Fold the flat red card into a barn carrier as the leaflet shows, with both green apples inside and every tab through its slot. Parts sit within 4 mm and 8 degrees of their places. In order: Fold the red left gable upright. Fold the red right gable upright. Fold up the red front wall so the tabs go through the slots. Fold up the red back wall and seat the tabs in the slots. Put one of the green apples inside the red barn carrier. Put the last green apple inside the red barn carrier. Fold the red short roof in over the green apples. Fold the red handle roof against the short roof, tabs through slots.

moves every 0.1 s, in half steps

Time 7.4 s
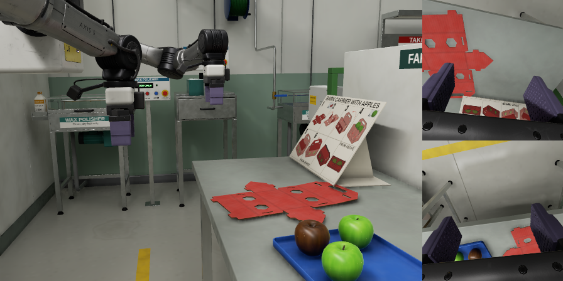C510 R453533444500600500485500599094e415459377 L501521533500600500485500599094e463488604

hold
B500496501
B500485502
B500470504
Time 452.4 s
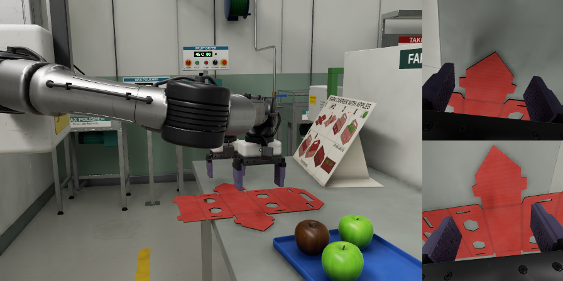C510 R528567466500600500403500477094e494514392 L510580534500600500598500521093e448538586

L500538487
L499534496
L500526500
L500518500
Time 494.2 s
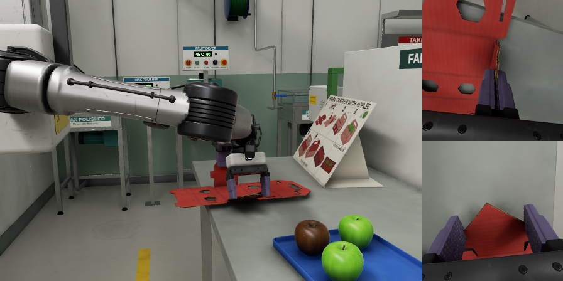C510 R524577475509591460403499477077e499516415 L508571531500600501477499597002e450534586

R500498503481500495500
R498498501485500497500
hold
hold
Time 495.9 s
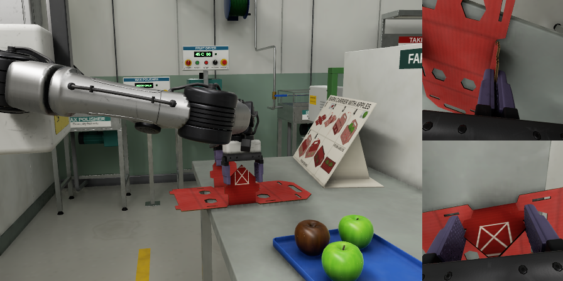C510 R520572490503599486402500478078e499517418 L507572535506596472477529593002e439540595

R489512541517498505500 L496506514474500493500
R490518539511498504500 L496506511477500493500
R490520536507498502500 L499504508479500493500
R492524532 L499504506483502495500
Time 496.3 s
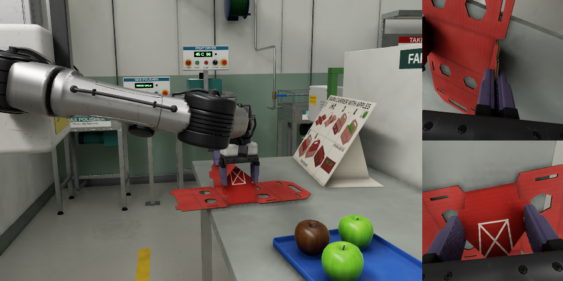C510 R518575499501600494403500477078e498521422 L506573538510589456479545587002e432544599

R492528529497498502500 L500504503489502496500
R493530523493498501500 L500502500493502498500
R493528521492498499500
R496526514492500499500 L500502497498500497500
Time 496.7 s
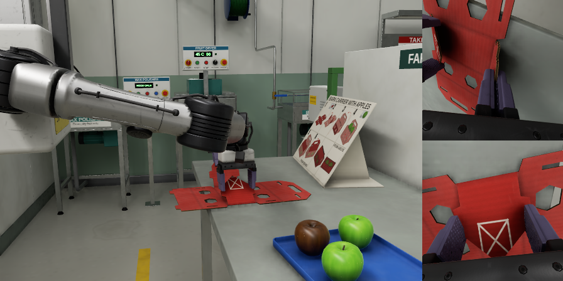C510 R517581504502599490403500477078e497523429 L506573539511587452479549584002e430545600

R496522511493500501500
R496520508
hold
R497508502501500502500
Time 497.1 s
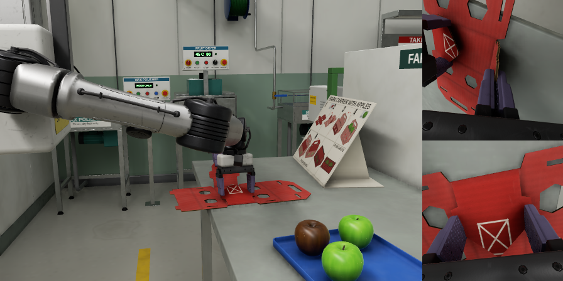C510 R517584505503599486403500477078e496525433 L506573539511587452479550584002e430545600

hold
hold
R498502501
hold
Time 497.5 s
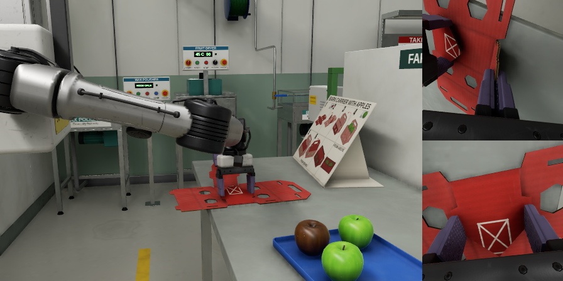C510 R517585505504599486403500477078e496525433 L506573539511587452479550584002e430545600

hold
hold
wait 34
R498498501505500503500
R499494498514500504500
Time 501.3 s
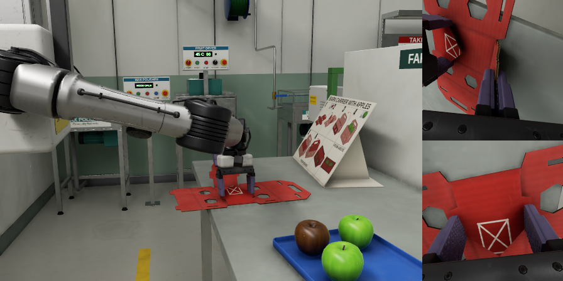C510 R517585505503599487403500477078e496525433 L506573539511587452479550584002e430545600

R500488497525500509500 L501500494500500500500
R499484496533500510500 L501498492503500500500
R501482492536500510500 L501498489508502501500
R501478489536500510500e498508436 L503496488515502503500
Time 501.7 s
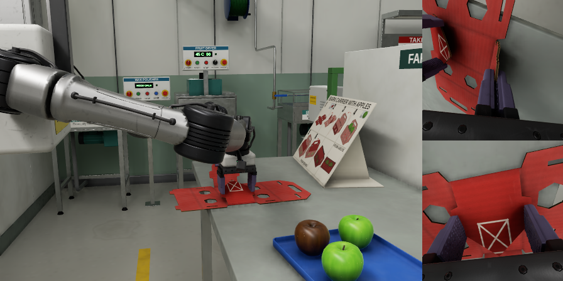C510 R517582504498600508403500477078e496527422 L506573538510588454479547586002e431544600

R503474485526500507500 L503494485521500504500
R505474481514500504500 L505494483527500505500
R507474474501500502500 L503494485531500506500
R508476465489500499500 L504496486533500507500
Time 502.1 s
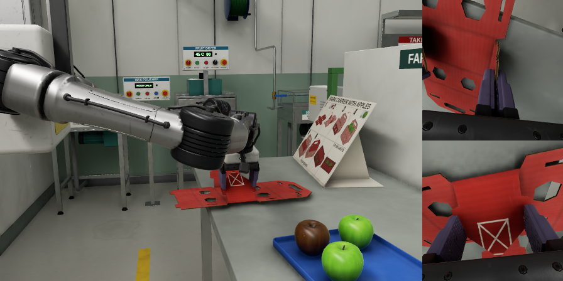C510 R517576500494598520403499477078e496526413 L507572535507595471477530593002e438541596

R510478461482500496500 L505496483533500507500
R510482461478500495500 L505496483531500506500
R510488464478502495500 L502498486526500507500
R509492470481502495500 L501500489521500507500
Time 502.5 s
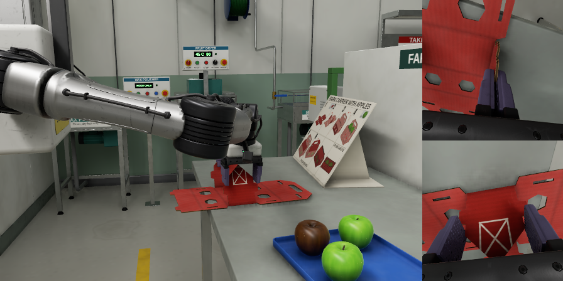C510 R519572493497600507403499476078e497521411 L508571531502600492477508597002e447537589

R507496477486502496500 L501500494514500504500
R503500485492502496500 L500500497510500503500
R502502493496502498500 L499500498
hold
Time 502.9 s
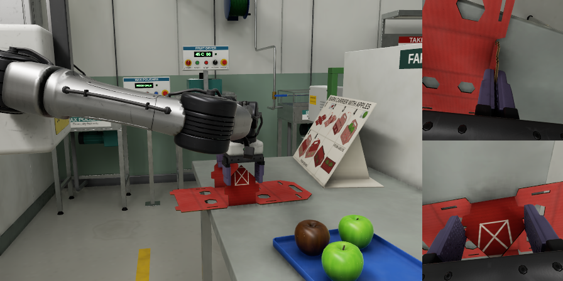C510 R520571489499600500403499476078e498520411 L508571530500600500477500597002e449536586

hold
R500502497
R502502493500502500506
R502502493
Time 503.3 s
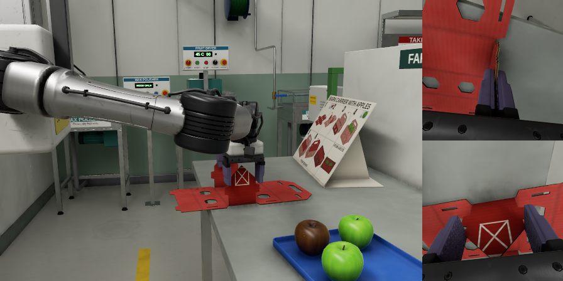C510 R521571488499600500403499476078e498520410 L508571530500600499476501597002e449536586

R500502497500502500516
hold
hold
hold
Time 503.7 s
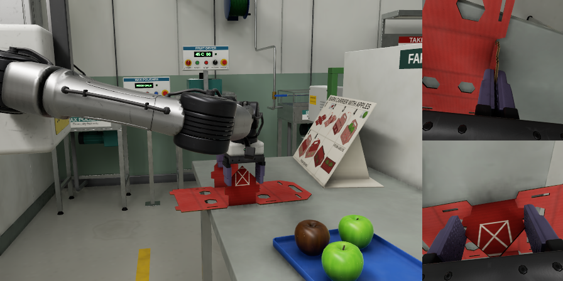C510 R521571488499600500403499476077e497520410 L508571530500600499476500597002e449536586

hold
hold
hold
hold
R505498478501500494500
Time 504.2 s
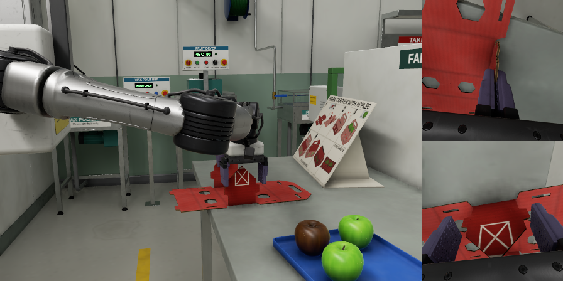C510 R521572488499600500403499477094e497520410 L508571530500600500477500597002e449536586

R511496456503500488460
R503496442504500476460 L504498499498500507500
R487496444506500469460e483490424 L508494501496500514500
R471500459508500465500e481494431 L511492501496500518500
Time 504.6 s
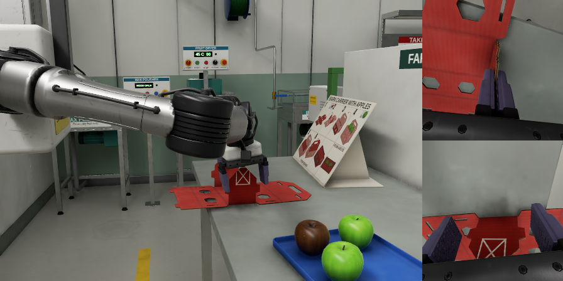C510 R521571477515599503404515477093e495518396 L509570530495600498477501597002e450535585

R461502473508500465500 L512492503496500521500
R452502482508500465460 L515492503494502525500e525472477
R451502483508500465460 L517492505494500528500e531458478
R451502483508500465464 L519492505494500531500e532460470
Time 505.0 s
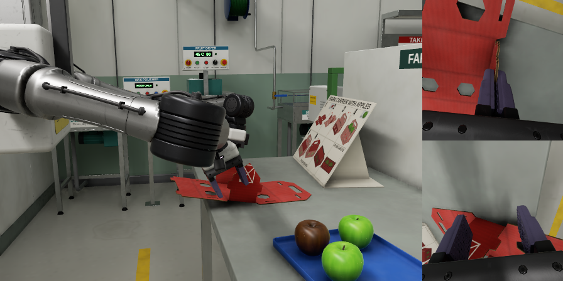C510 R511571472540591510411541479057e491520387 L512568531478597494477500597002e456529580

R452504482507500467500 L519494505492500532500e533466461
R452502482506500465500 L521496504494500531500e533466454
R449502484507500464500 L519498505495500529500e532468450
R448500492508498465500 L517498505495500527500e529472449
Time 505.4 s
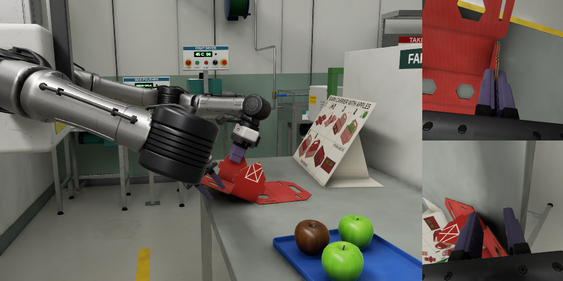C510 R501571469562577514425564482030e488525382 L517567532457590490477500597002e462522571

R448500505508500465500 L515498503496500524500e525480445
R451498538506500469500 L515500503496500521500e521484443
R459498571504500476500 L511502504497500515500e518494448
R468500592503500485500 L505500503499500508500
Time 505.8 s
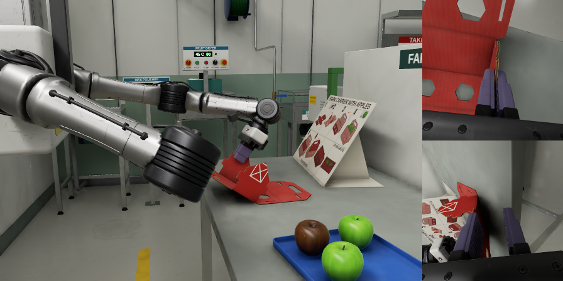C510 R491571476577561518441580485030e489535394 L520567533444582486477500597002e467519560

R474500599504500489500
R479500603501500492500e510528619
R485498601502500493500e505516613
R504496589502500496500
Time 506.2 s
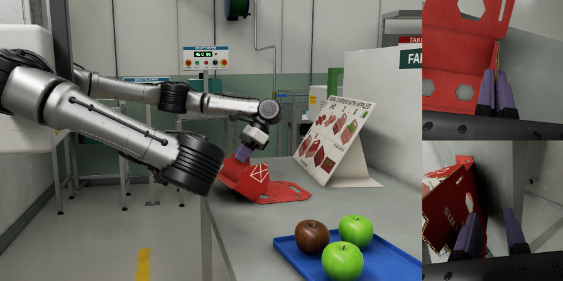C510 R486571497582555519447584487030e491541419 L520567533443581486477500597002e467519559

R521494572500500497500
R522492541 L498502497500500497500
R514492514 L493502498502500493500e494494528
R508494501 L488504497503500485500e485488552
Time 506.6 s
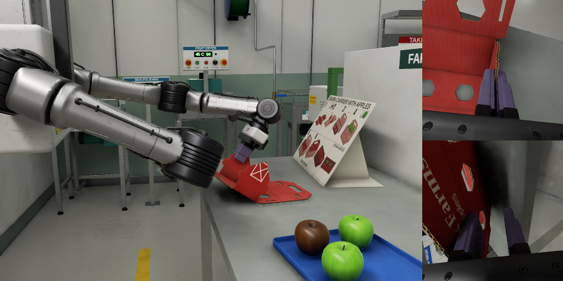C510 R489570507582554519448584487030e491540427 L520567533445582487477500597002e467518561

R506498501 L481504495505500478500e478486569
R506506501 L476506496506500469500
R508512501 L472508497508500465500
R513516500 L471512495508502465500
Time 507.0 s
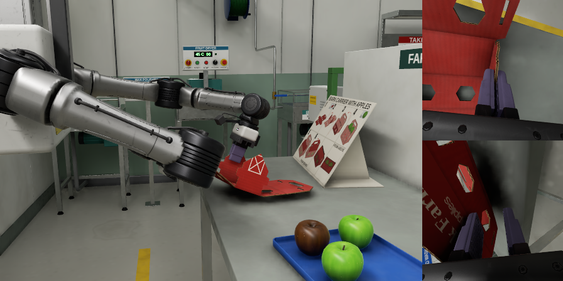C510 R491570508582554520448584487030e491540427 L516567532462592490476500597002e461516577

R514520502 L469514494508504465500
R517522502 L471514495508502465500
R515526503 L472514494507502467500e469510545
R515524503 L478510495505502473500e476512531
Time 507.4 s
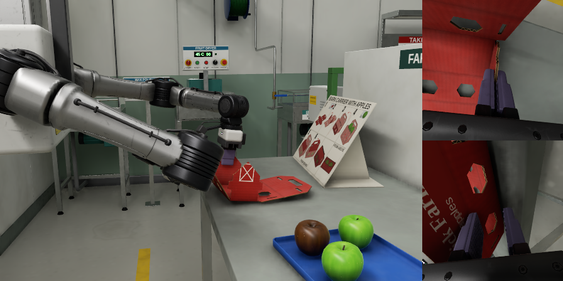C510 R494575508582553519448585488030e491542426 L510570531491600498476499597002e455516587

R514520502 L484508492502502480500
R515512503
R517506502
R517504502 L496500495
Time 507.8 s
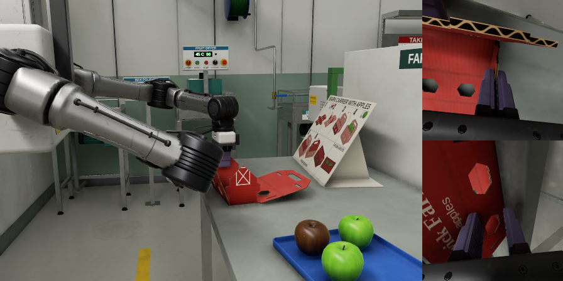C510 R496577509583553520449585488030e491542425 L508571530500600500476500597002e453517590

R514502502
R508500501
L499500498500502500500
R503502500
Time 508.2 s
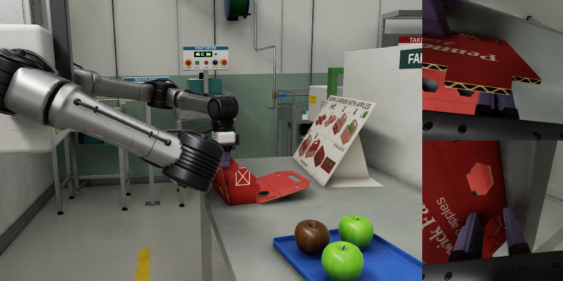C510 R498576509582553519448585488030e491541425 L508571530500600500476500597002e453517590

L499500498
hold
hold
R508502501
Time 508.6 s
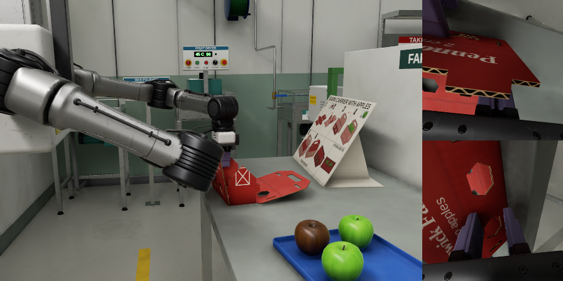C510 R498576509582553519448585488030e491541425 L508571530500600500476500597002e453517590

R514500502
R518500504
R520502502
R518502504
